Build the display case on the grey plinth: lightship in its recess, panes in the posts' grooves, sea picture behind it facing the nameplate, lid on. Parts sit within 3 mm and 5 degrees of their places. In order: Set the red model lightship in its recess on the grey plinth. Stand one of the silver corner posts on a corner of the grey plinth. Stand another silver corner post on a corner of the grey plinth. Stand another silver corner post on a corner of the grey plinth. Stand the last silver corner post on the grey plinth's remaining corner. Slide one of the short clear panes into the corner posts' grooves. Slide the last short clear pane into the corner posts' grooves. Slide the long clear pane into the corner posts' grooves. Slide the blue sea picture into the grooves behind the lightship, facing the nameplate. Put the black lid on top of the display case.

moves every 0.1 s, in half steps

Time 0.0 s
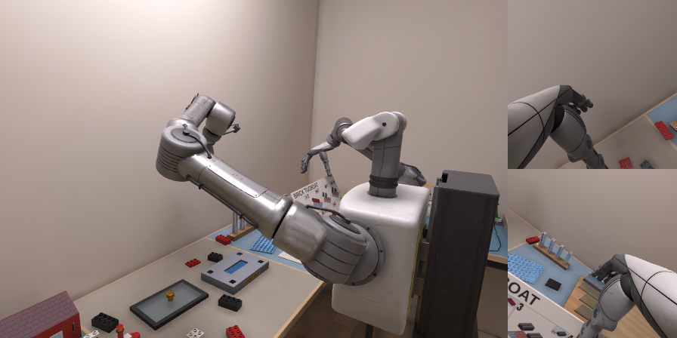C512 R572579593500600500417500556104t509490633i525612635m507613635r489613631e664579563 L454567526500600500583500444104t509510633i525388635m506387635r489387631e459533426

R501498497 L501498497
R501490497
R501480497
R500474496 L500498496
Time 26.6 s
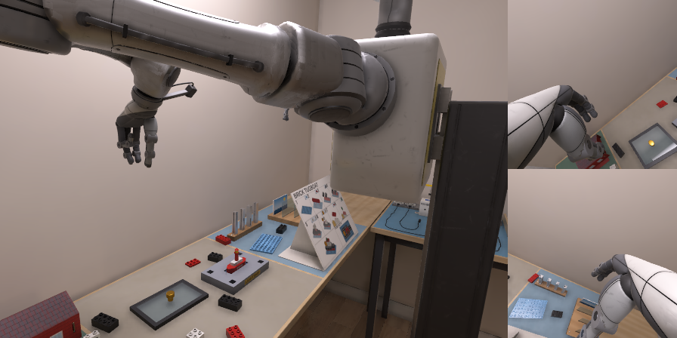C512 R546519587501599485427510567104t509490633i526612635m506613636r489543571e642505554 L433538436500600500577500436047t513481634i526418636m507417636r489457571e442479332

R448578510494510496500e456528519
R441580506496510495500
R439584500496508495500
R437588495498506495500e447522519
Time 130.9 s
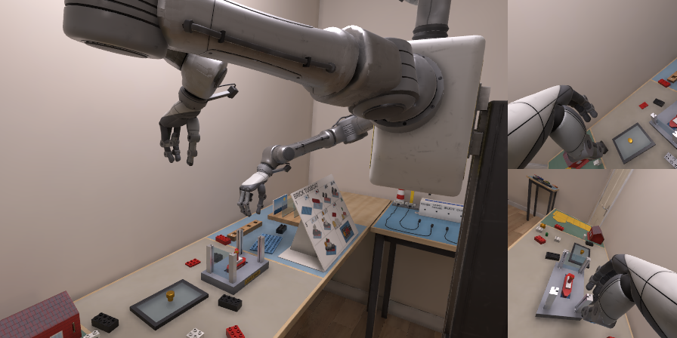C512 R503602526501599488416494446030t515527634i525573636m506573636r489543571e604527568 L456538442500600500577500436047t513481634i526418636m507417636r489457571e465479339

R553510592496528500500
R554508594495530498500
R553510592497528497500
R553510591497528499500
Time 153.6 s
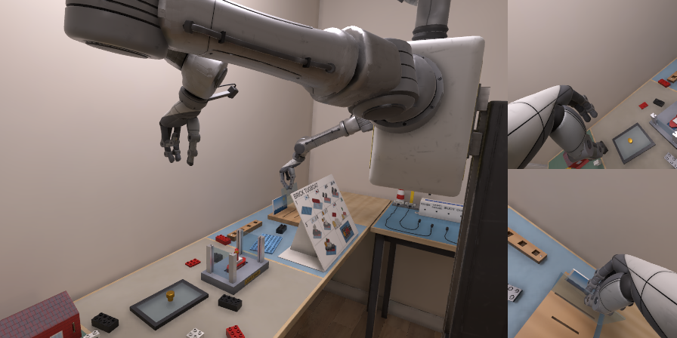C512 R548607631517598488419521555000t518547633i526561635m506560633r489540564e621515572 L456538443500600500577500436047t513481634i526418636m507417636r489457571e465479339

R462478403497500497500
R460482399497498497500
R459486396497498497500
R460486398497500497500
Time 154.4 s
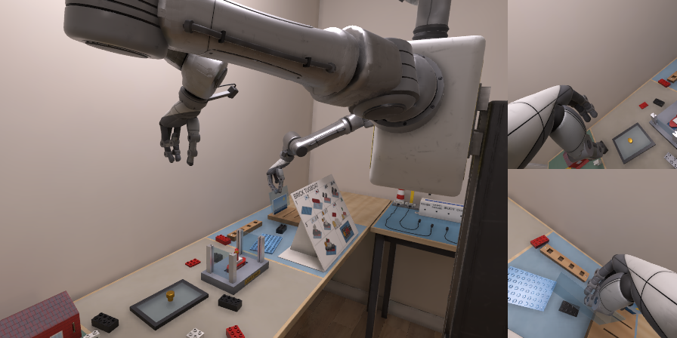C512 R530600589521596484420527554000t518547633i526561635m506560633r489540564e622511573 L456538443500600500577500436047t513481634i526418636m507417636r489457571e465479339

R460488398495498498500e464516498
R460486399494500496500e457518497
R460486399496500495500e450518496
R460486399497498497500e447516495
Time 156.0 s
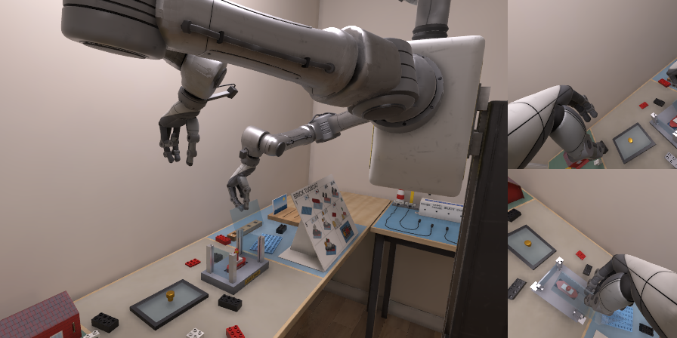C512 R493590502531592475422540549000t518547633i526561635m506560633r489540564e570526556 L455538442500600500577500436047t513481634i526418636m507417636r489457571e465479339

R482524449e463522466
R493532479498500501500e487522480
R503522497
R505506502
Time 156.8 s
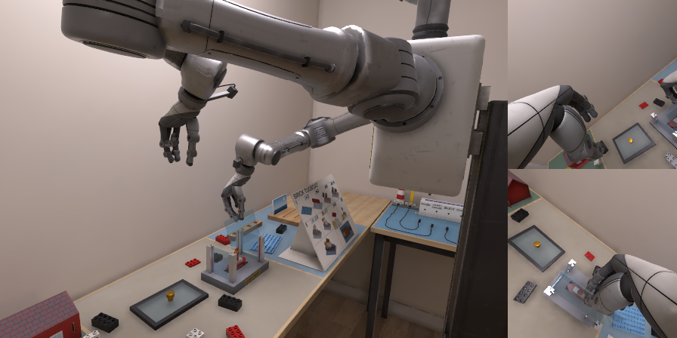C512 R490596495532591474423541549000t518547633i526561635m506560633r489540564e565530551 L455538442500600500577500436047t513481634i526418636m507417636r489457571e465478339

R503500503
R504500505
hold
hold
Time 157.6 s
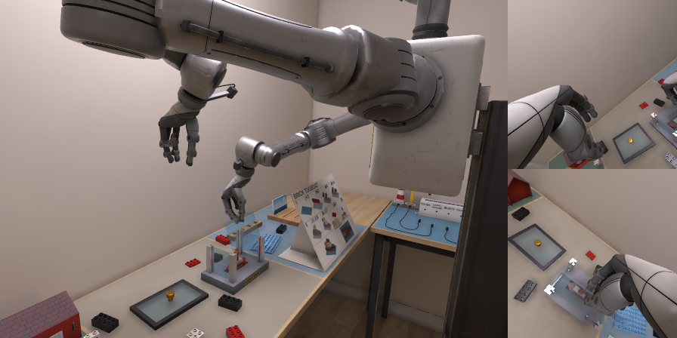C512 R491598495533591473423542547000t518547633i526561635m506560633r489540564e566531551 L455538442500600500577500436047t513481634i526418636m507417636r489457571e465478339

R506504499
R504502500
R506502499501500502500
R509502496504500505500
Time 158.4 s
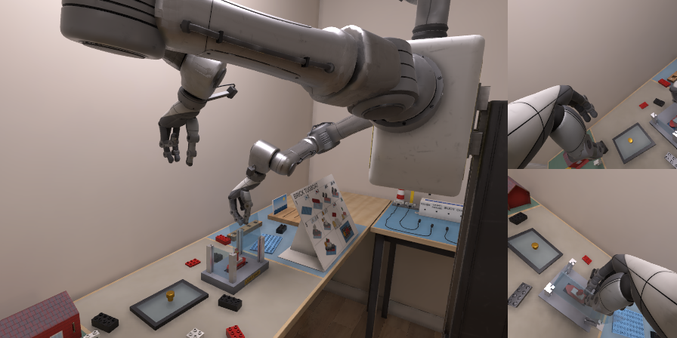C512 R495599493517597485417523551000t518547633i526561635m506560633r489540564e570536552 L455538442501600500577500436047t513481634i526418636m507417636r489457571e465478339

R526500484518500527500
R520502487516500521500e508520494
R517504488511500515500e504514494
R510502493506500508500
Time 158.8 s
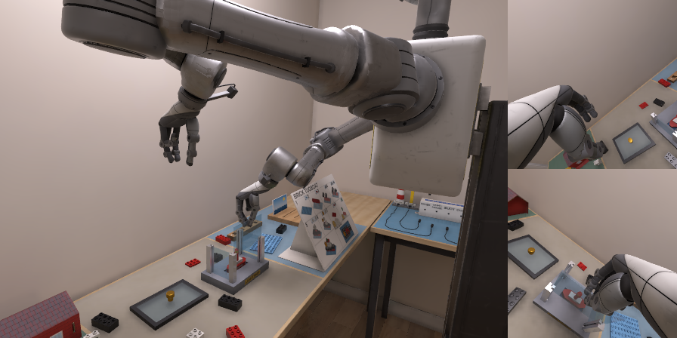C512 R498599490503600495415505553000t518547633i526561635m506560633r489540564e572540550 L455538442500600500577500436047t513481634i526418636m507417636r489457571e465479339

hold
hold
hold
R503516501
R503536501
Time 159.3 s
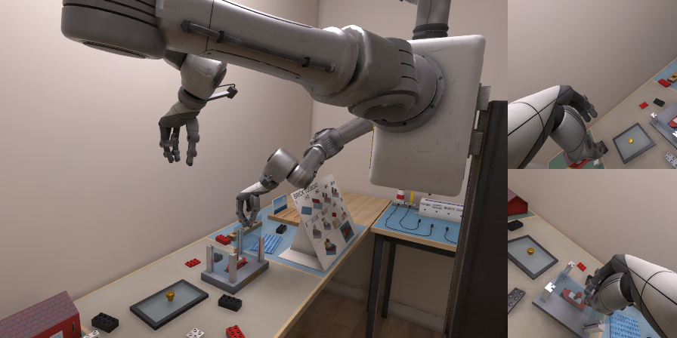C512 R498601490503600495415505553000t518547633i526561635m506560633r489540564e573542550 L455538442500600500577500436047t513481634i526418636m507417636r489457571e465479339

R504554500
R503562501e510526487
R504564500e507526486
R502558499e507526486
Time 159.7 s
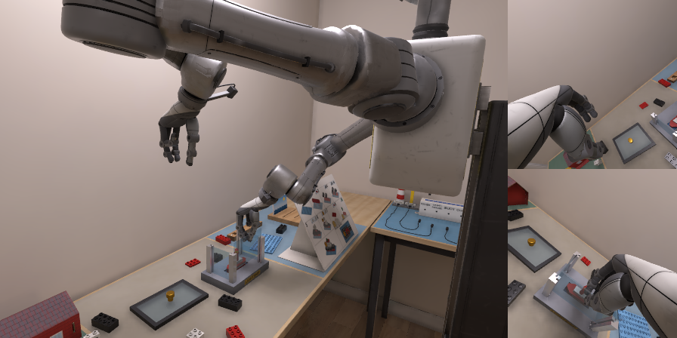C512 R498614490503600495415505553000t518547633i526561635m506560633r489540564e575548547 L455538442500600500577500436047t513481634i526418636m507417636r489457571e465479339

R502544499e506520489
R504530500e506512493
R503514501
hold
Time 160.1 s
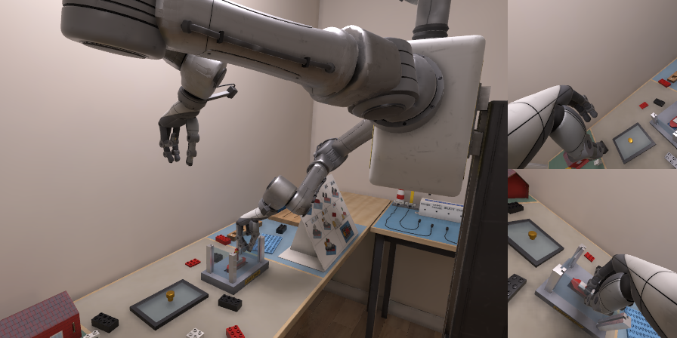C512 R498621490503600495415505553000t518547633i526561635m506560633r489540564e576551545 L455538442500600500577500436047t513481634i526418636m507417636r489457571e465479339

R504500500
hold
Rt500501499i499494498m500495498
Ri500498499m500498499
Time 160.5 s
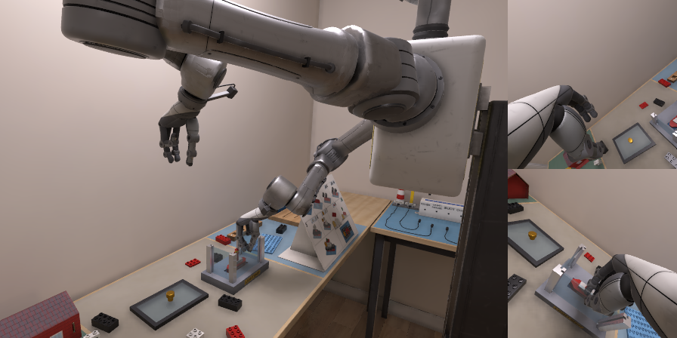C512 R498621490502600495415505553000t518545634i526561634m506560633r489540564e576551545 L455538442500600500577500436047t513481634i526418636m507417636r489457571e465479339

R504498500t500501500i500501500m500501500
Rt500501499
Rt500501500i500502500m500502500
R503496501t500500499
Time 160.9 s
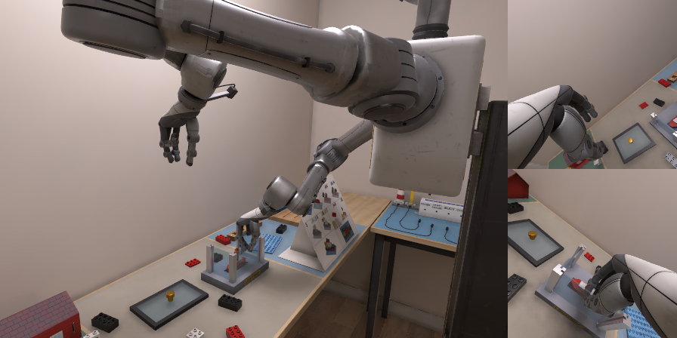C512 R498621490503600495415505553002t518545634i526563635m506562633r489540564e576551545 L455538442500600500577500436047t513481634i526418636m507417636r489457571e465479339

Rt500498500i500503500m500503500
R502494499t498491500i500506500m500507501r500501502
R502492499t498489501i500506501m500508502r500501505
R503484501r500502506
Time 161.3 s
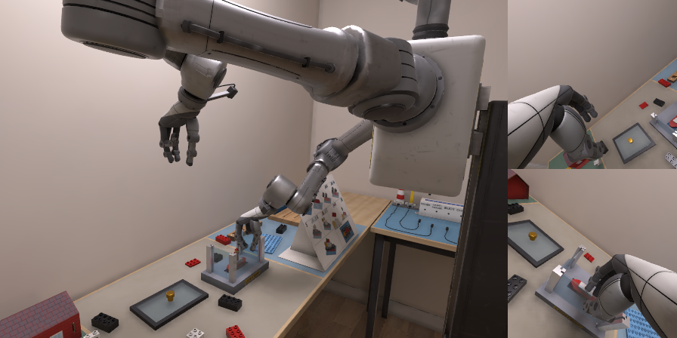C512 R498620490503600495415505553018t516536634i526569635m506570634r489541567e576551545 L455538442500600500577500436047t513481634i526418636m507417636r489457571e465479339

R503474501i500501500m501502501
R503464501t500498500i500499500m501499500r500502503
R503460501m500498500
R503472501
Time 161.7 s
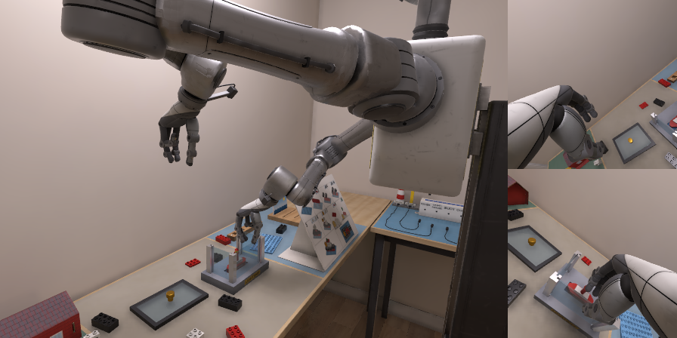C512 R498613490502600495415505553020t516533634i526569635m507569635r489543571e575548547 L455538442500600500577500436047t513481634i526418636m507417636r489457571e465479339

Re493490505
hold
hold
R503474501
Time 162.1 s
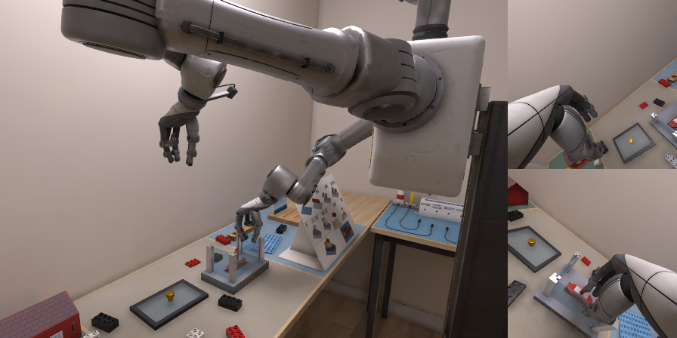C512 R498612490503600495415505553020t516533634i526569635m506569635r489544571e575547547 L455538442500600500577500436047t513481634i526418636m507417636r489457571e465479339

R503446501
R503420501e486460517
R504404500e480450520
R503392501e478444520
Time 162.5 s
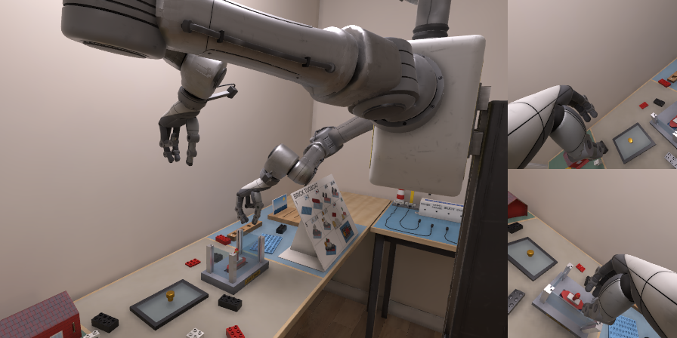C512 R498594490502600495415505553020t516533634i526569635m506569635r489544571e572540551 L455538442500600500577500436047t513481634i526418636m507417636r489457571e465478339

R504390500e477444517
R503394501e476442515
R503404501e477444512
R504422500
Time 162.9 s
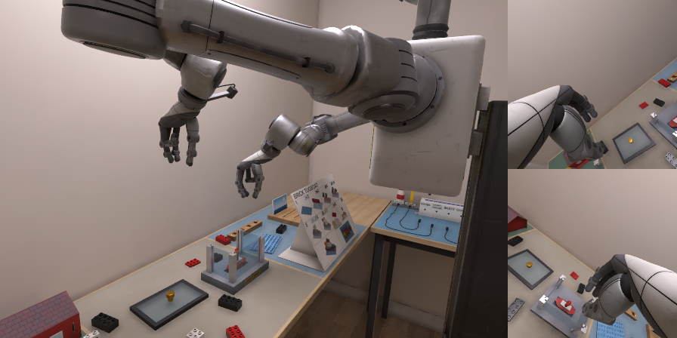C512 R498573490502600495415504553020t516533634i526569635m506569635r489544571e568528554 L455538442500600500577500436047t513481634i526418636m507417636r489457571e465479339

R504446500
R503472501
R503490501
hold
hold
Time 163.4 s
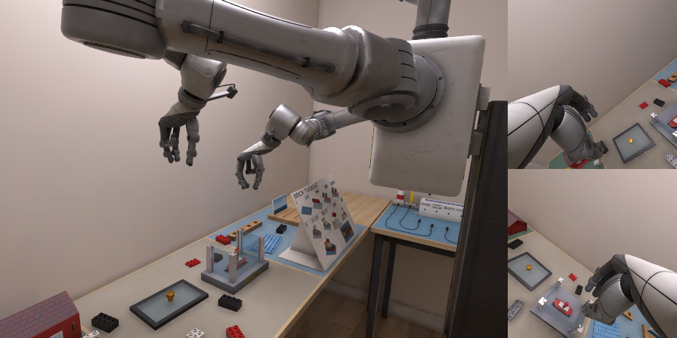C512 R498568490503600495415505553020t516533634i526569635m506569635r489544571e566524555 L455538442500600500577500436047t513481634i526418636m507417636r489457571e465479339

R503502501 L504502500
R503514501e501514502 L504514500e497518503
R504530498e500532500 L503528501e497534503
R504544500e502544499 L503542501e498544505
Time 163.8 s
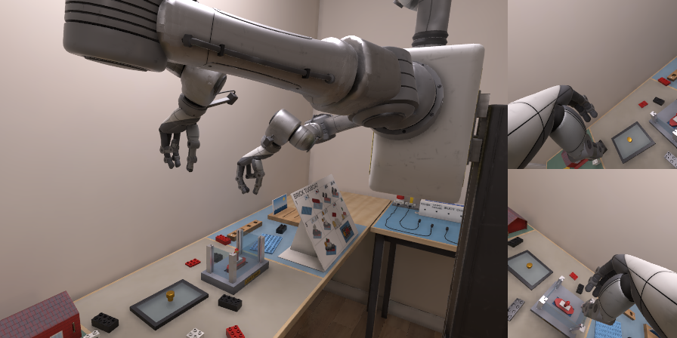C512 R498572490503600495415505553020t516533634i526569635m506569635r489544571e566527555 L455543442500600500577500436047t513481634i526418636m507417636r489457571e465482339

R503548501e504546500 L503548501e497548503
R503544501e503542501 L504544500e497546503
R503536501e500538500 L504536500e497540503
R504534500e501538502 L504532500e498538505
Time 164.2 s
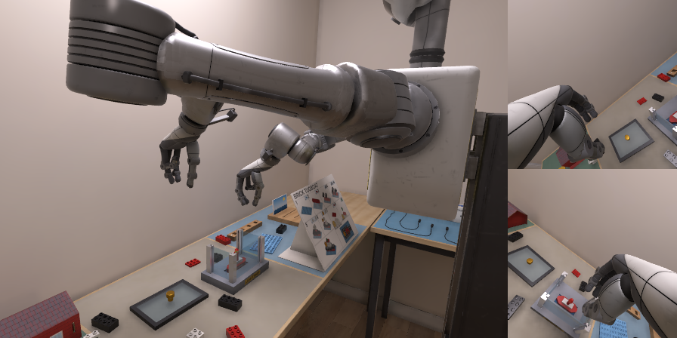C512 R498582490503600495415505553020t516533634i526569635m506569635r489544571e567537555 L455553442501600500577500436047t513481634i526418636m507417636r489457571e465491339

R504538500e501540502 L503536501e498542505
R503540501e501542502 L503540501e497546503
R503536501e500540500 L503538501e497544503
R502528499e498532501 L503526501e499536503
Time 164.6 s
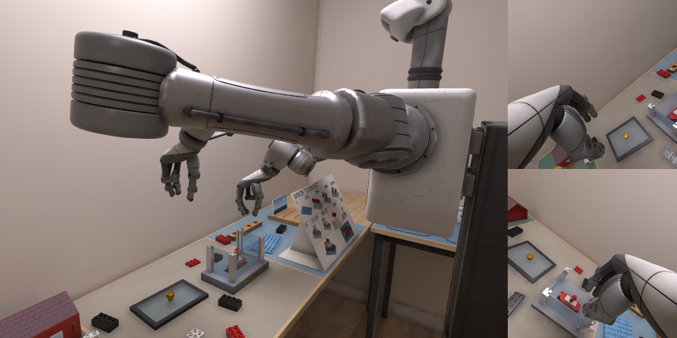C512 R498591490503600495415505553020t516533634i526569635m506569635r489544571e567546555 L455561442501600500577500436047t513481634i526418636m507417636r489457571e465500339

Re498518501 L504510500e499522503
L504500500
R504498500
hold
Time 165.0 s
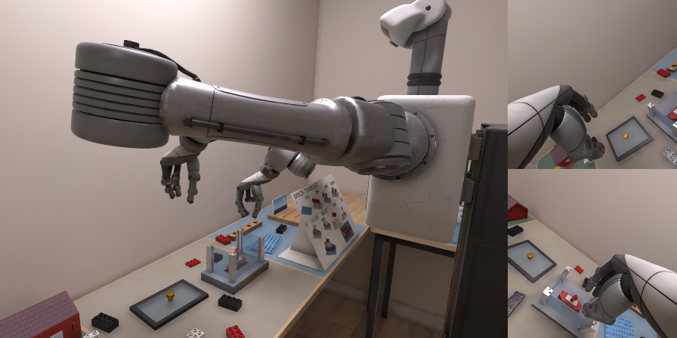C512 R498591490503600495415505553020t516533634i526569635m506569635r489544571e566548555 L456562442500600500577500436047t513481634i526418636m507417636r489457571e465503339

hold
R509502525t500498500i500502500m500502500
R516506552t499495500i500505500m500505500
R523510577501500502500
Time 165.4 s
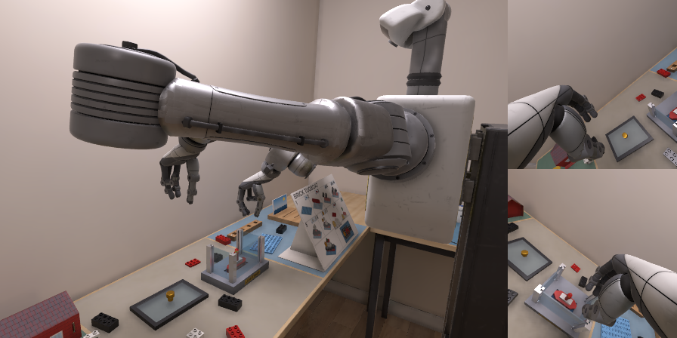C512 R500593497503600495415505553026t515530634i526572635m506572635r489544571e571547558 L455562442501600500577500436047t513481634i526418636m507417636r489457571e465503339

R528512595e584484548
R530514605e593476549
R530514605500502500500e595476542
R529512605e593474534
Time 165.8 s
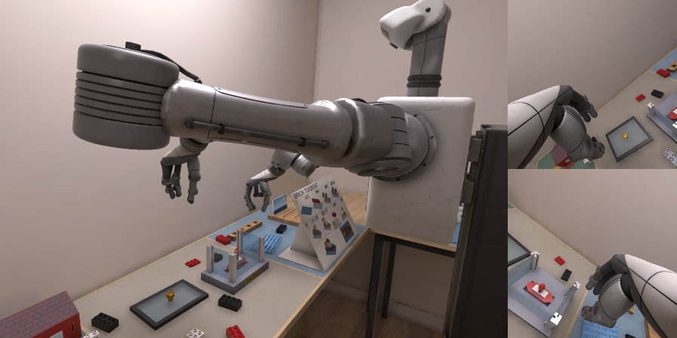C512 R506596520502600495416504553030t515528634i526574635m506574635r489544571e591543568 L456562442500600500577500436047t513481634i526418636m507417636r489457571e465503339

R529514607501502502500e590472526
R531514606
R531514606503502501500
R529514607
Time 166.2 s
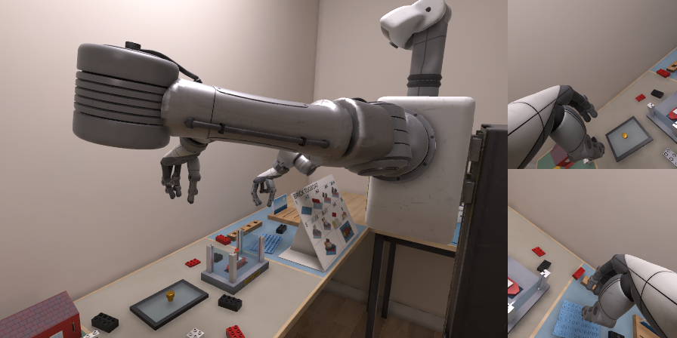C512 R512599543502600496416503554030t515528634i526574635m506574635r489544571e610537572 L456562442500600500577500436047t513481634i526418636m507417636r489457571e465503339

R529514605
R529514605e554470505
R529514605e549472503
R529512605503502501500e539478500
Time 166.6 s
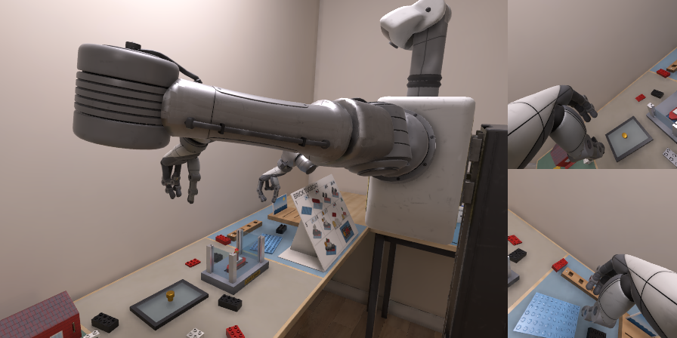C512 R519602567502600497416503554030t515528634i526574635m506574635r489544571e623531573 L456562443500600500577500436047t513481634i526418636m507417636r489457571e465503339

R529512605e532484499
R530514605e528484499
R530514605502502504500e517488499
R528512604
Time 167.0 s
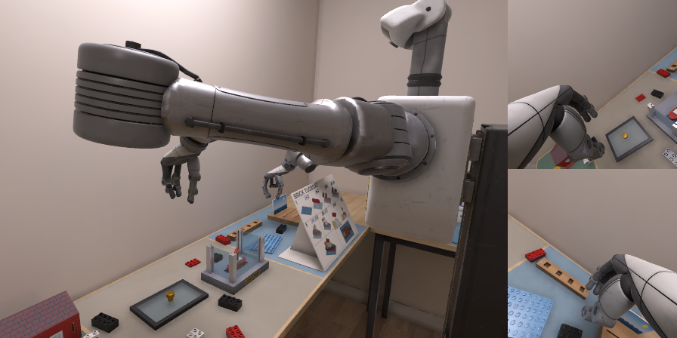C512 R525606590501600497417502555030t515528634i526574635m506574635r489544571e630527573 L456562443500600500577500436047t513481634i526418636m507417636r489457571e465503339

R529512605503502501500
R528514604
R528512604
R528512604503502501500
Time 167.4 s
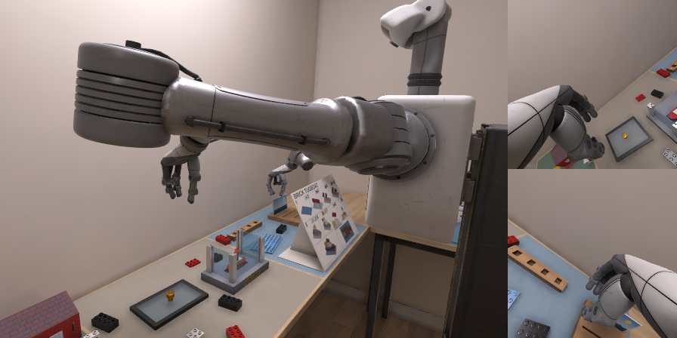C512 R531609613501600498417502556030t515528634i526574635m506574635r489544571e631525573 L456562443500600500577500436047t513481634i526418636m507417636r489457571e465503339

R528512604
R529514605
R528514604e453510503
R526522595504502500500e446518502
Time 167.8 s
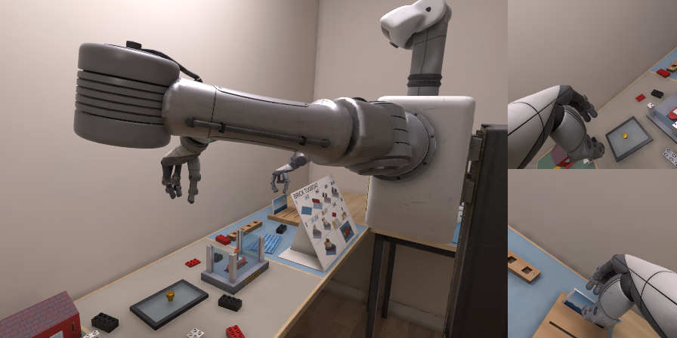C512 R537613636500600498417501556030t515528634i526574635m506574635r489544571e624526574 L456562443500600500577500436047t513481634i526418636m507417636r489457571e465503339

R523530584e443538499
R515542550e448548496
R508552518
R501548502
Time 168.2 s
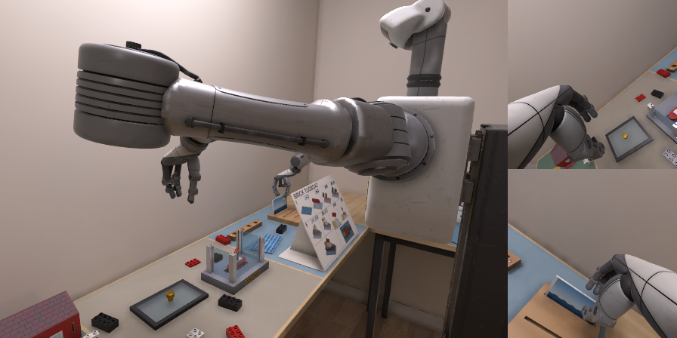C512 R540623646500600499418500557030t515528634i526574635m506574635r489544571e615534573 L456562443500600500577500436047t513481634i526418636m507417636r489457571e465503339

R502542495
R500524496
hold
hold
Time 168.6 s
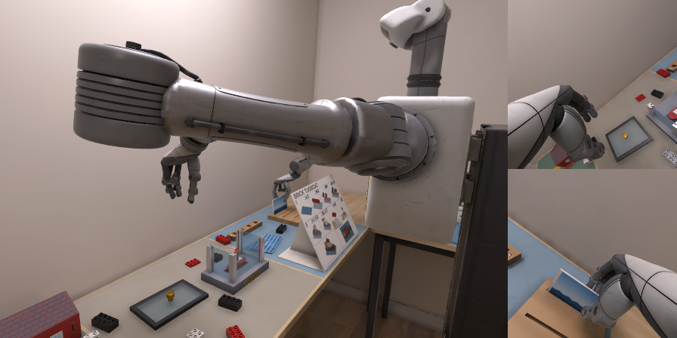C512 R540627646500600500418500557030t515528634i526574635m506574635r489544571e612539572 L456562443500600500577500436047t513481634i526418636m507417636r489457571e465503339

hold
hold
hold
R501494493
hold
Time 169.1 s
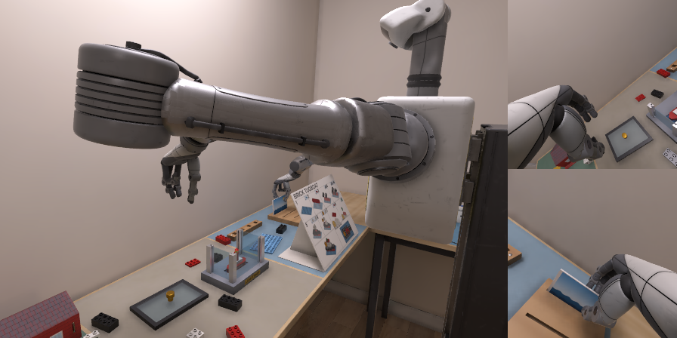C512 R540627646500600500418500557030t515528634i526574635m506574635r489544571e613538572 L456562443500600500577500436047t513481634i526418636m507417636r489457571e465503339

hold
hold
R500498496t501508501i499496501m500496501r500499496
Ri501496500m500494499
Rt501509500i501494500m500494499
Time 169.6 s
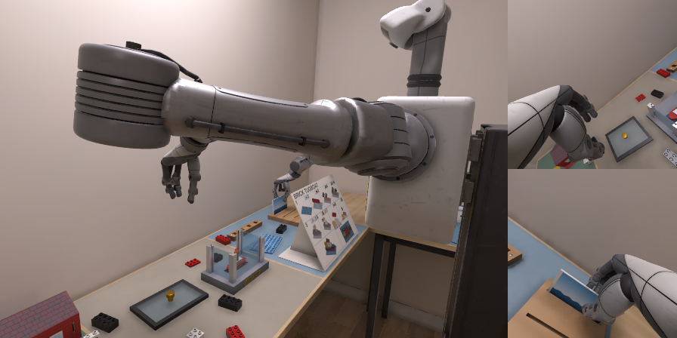C512 R540627646500600500418500557021t516533635i526571636m506570635r489543568e613538572 L456562443500600500577500436047t513481634i526418636m507417636r489457571e465503339

Rt502513498i500493499m500493498r500499497
Rt502513498i499493499m500494499r500499497
Ri499493498m500494498r500499497
Rt501504499i499493498m500494498r500499498
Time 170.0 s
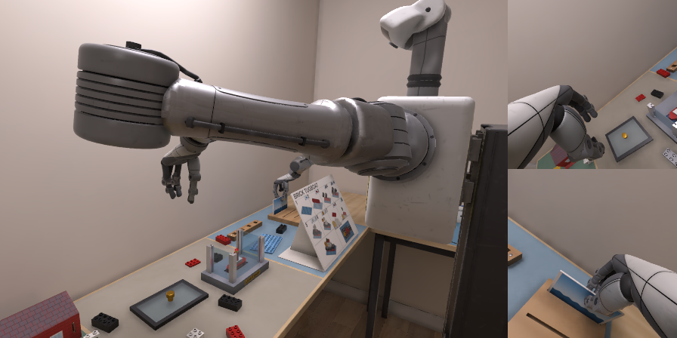C512 R540627646500600500418500557001t518546633i526563635m506563633r489542565e613538572 L456562443500600500577500436047t513481634i526418636m507417636r489457571e465503339

Rt501505498i498493498m500494498
Rt501506497i498493498m500494498
Rt502508497m500493498
Rt502511495m499493497
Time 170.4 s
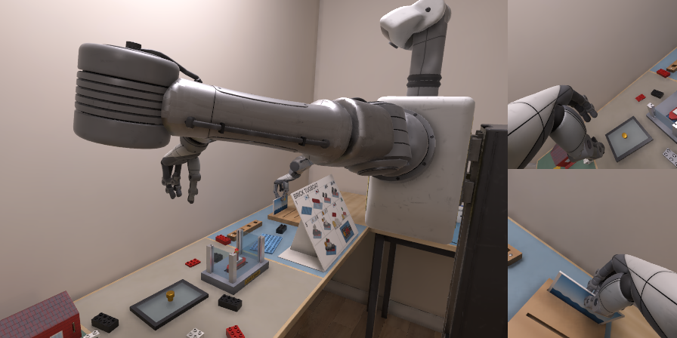C512 R540627646500600500418500557000t518545633i524560634m507560633r489541563e613538572 L456562443500600500577500436047t513481634i526418636m507417636r489457571e465503339

Rt503515494m499492496
R500494496t504518493
R500480496
R501462497
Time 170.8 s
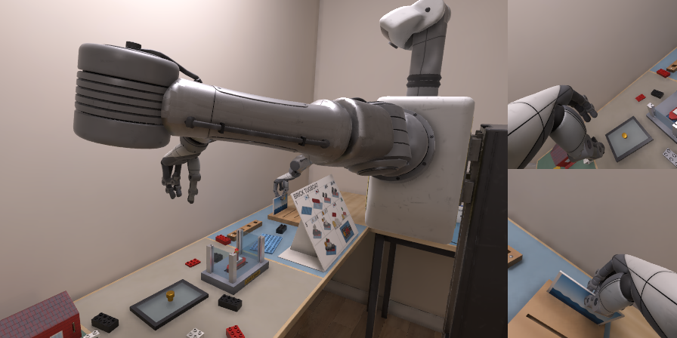C512 R540625646500600500418500557000t518546633i525560634m506560633r489541563e614537572 L456562443500600500577500436047t513481634i526418636m507417636r489457571e465503339

R503448497
R503442497
R500450496t501503499m500493497
R500464496t501505498m500492496
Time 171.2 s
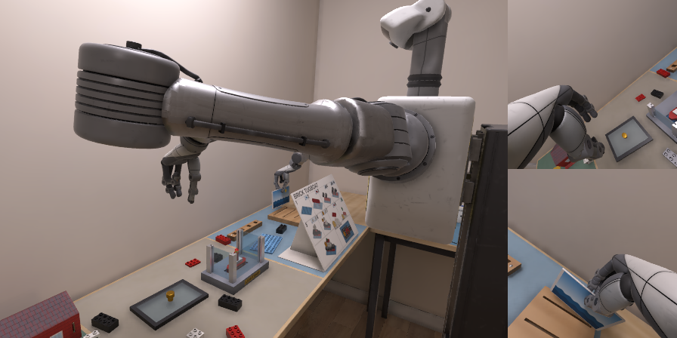C512 R540615645500600500418500557000t518545634i524561634m506558632r489541563e618531573 L456562443500600500577500436047t513481634i526418636m507417636r489457571e465503339

R501480497t501507498
Rt502512496m499492495
Rt503515495
Rt503516494
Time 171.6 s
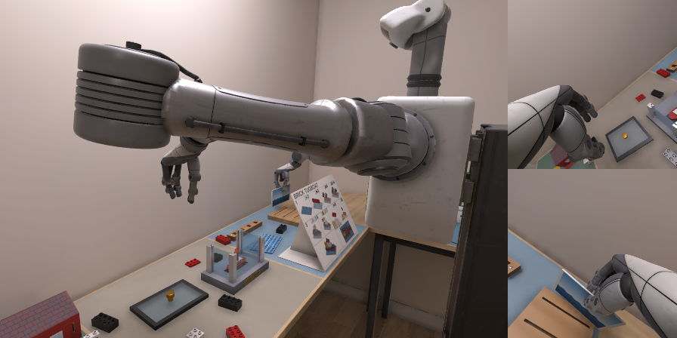C512 R540613646500600500418500557000t518545634i524561634m506557632r489541563e618529574 L456562443500600500577500436047t513481634i526418636m507417636r489457571e465503339

R499496494
R491492475e497492503
R480488454497500499500e499478503
R470484432496498495500e503478501
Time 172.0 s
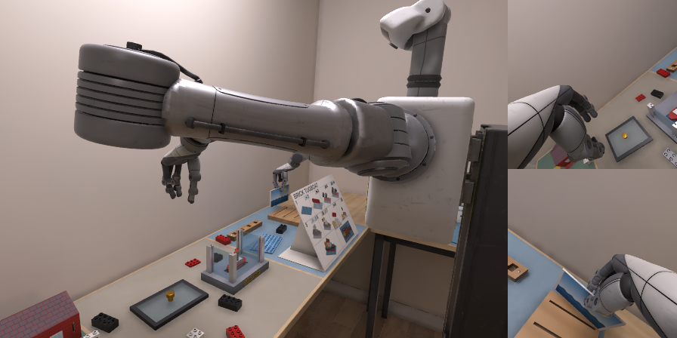C512 R537612639501600498418502557000t518545634i524561634m505557632r489541563e619527574 L456562443500600500577500436047t513481634i526418636m507417636r489457571e465503339

R461480416495496493500e499486503
R457482407493496494500e496490502
R455480406494498496500e492490501
R454480404493498494500e483488501
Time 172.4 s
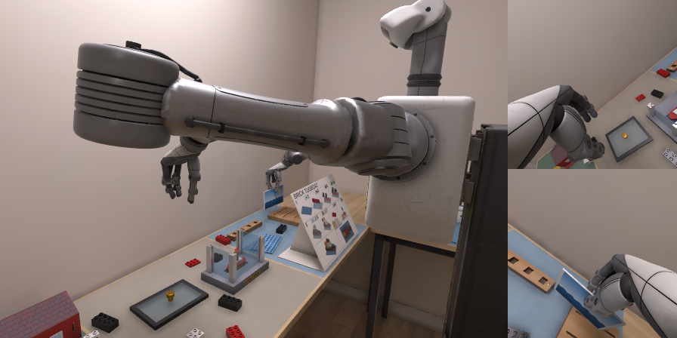C512 R527608620505600495417507555000t518545634i524561634m505557632r489541563e621523574 L456562443500600500577500436047t513481634i526418636m507417636r489457571e465503339

R456482404491498495500
R454482404491498495500
R454480404493496494500
R454480404493496494500
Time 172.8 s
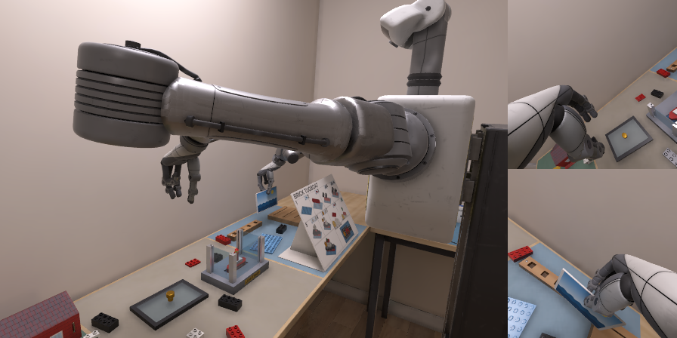C512 R517605600510599490416514553000t518545634i524561634m505557632r489541563e617522574 L456562443500600500577500436047t513481634i526418636m507417636r489457571e465503339

R454482404493498494500
R454480404493498494500e455500498
R456480404493496494500e446494497
R457480405493496494500
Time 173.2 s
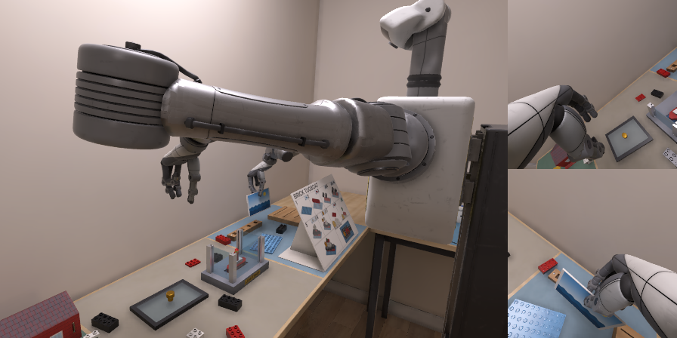C512 R506601579514598485416520550000t518545634i524561634m505557632r489541563e609521574 L456562443500600500577500436047t513481634i526418636m507417636r489457571e465503339

R455480406493498494500
R455482406493498494500
R454480404493496494500
R455482406493496494500e435500485
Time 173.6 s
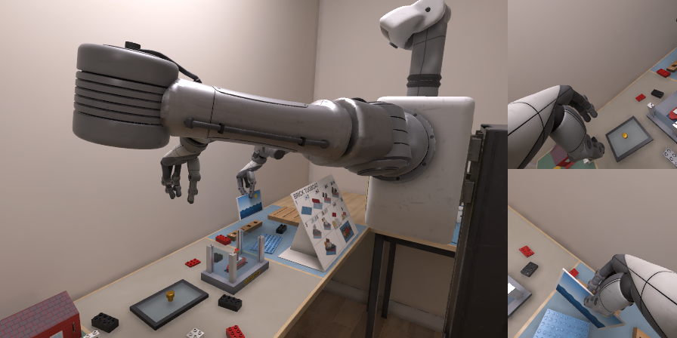C512 R496597559519596481416526547000t518545634i524561634m505557632r489541563e597522572 L456562443500600500577500436047t513481634i526418636m507417636r489457571e465503339

R455482406493498494500e428500481
R457482405493498494500e429500478
R457480405493496494500e428500475
R457480405493496494500e424502470
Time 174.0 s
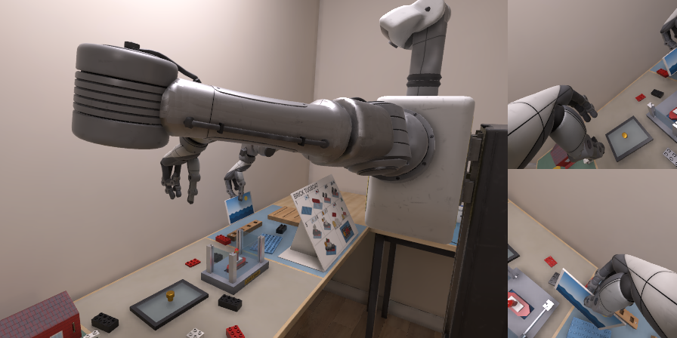C512 R486594538523594477416532544000t518545634i524561634m505557632r489541563e582521568 L456562442500600500577500436047t513481634i526418636m507417636r489457571e465503339

R455480406493498494500e427500467
R455482406493498494500e424502461
R456484408494498496500e425500458
R460494413494498496500
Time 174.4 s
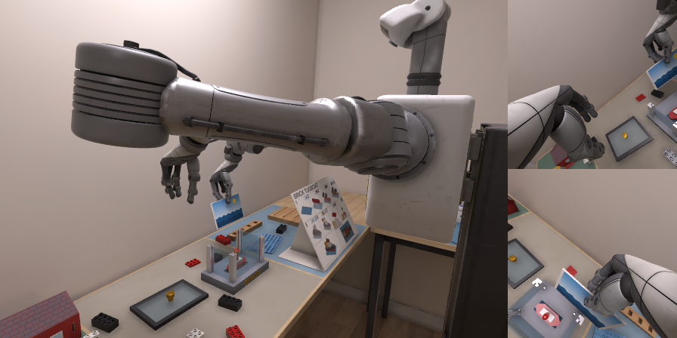C512 R476591518527592472417537541000t518545634i524561634m505557632r489541563e566521560 L456562442500600500577500436047t513481634i526418636m507417636r489457571e465503339

R468508427493498494500
R480520454
R492532482497498499500
R501522497
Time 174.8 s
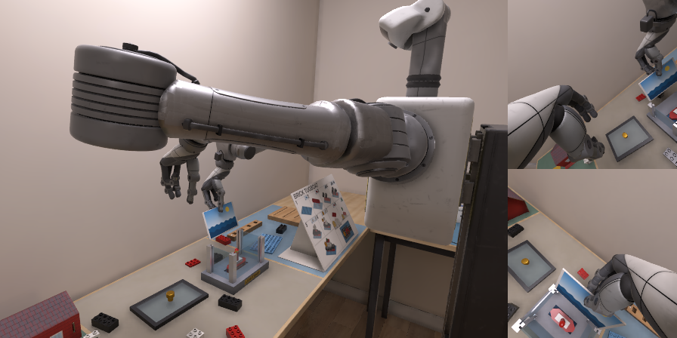C512 R471596509531590470417541539000t518545634i524561634m505557632r489541563e558525554 L455562442500600500577500436047t513481634i526418636m507417636r489457571e465503339

hold
hold
hold
hold
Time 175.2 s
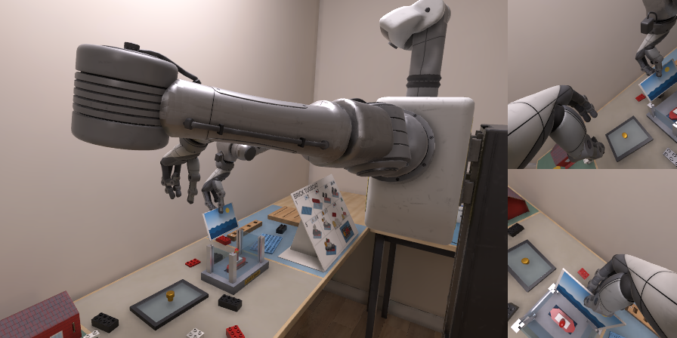C512 R471596509530590470417541539000t518545634i524561634m505557632r489541563e558525554 L455562442500600500577500436047t513481634i526418636m507417636r489457571e465503339

hold
R503500503
R505500507
hold
